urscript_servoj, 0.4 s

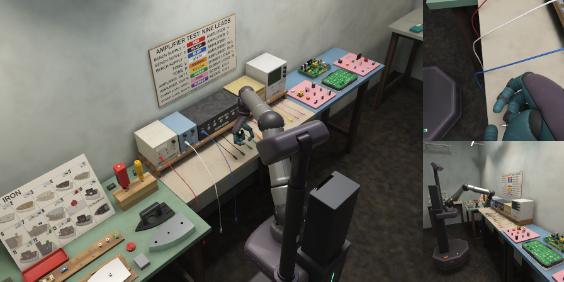R joints 32 51 2 52 14 103 -80, 500 -223 902, -59 -7 -80, 38 85 -36, 8, tips 17 30 106, 18 64 108, 6 43 74, -10 41 66, -21 39 59. Torso joints 547. Base. Camera -466 764 2113, 59 -47 -65, -66 -75 -6
servoj([0.5516, 0.8911, 0.0433, 0.9091, 0.2485, 1.7997, -1.3937])
rq_move(233)
set_thumb([0.017, 0.030, 0.106])
set_index([0.018, 0.064, 0.108])
set_middle([0.006, 0.043, 0.074])
set_ring([-0.010, 0.041, 0.066])
set_little([-0.021, 0.039, 0.059])
set_torso([0.547])
set_base([0.000, 0.000, 0.0000])

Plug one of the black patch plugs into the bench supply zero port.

servoj([0.6093, 0.9293, 0.0551, 0.8597, 0.3480, 1.8739, -1.7659])
set_index([0.017, 0.064, 0.108])
set_middle([0.006, 0.044, 0.074])
